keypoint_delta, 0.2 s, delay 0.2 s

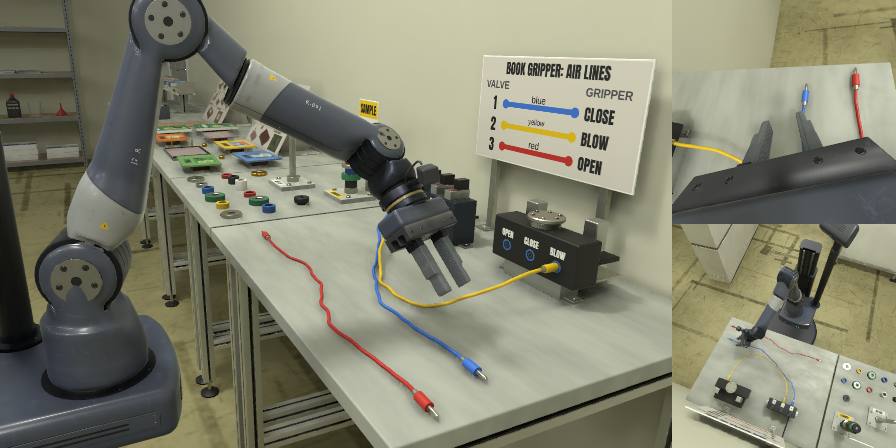R 165 318 735, 47 74 -48, -72 0 -69, 36. Base. Camera 411, 0 30 95, 100 0 0

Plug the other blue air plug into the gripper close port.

R509528454487500479477499491 B500500500
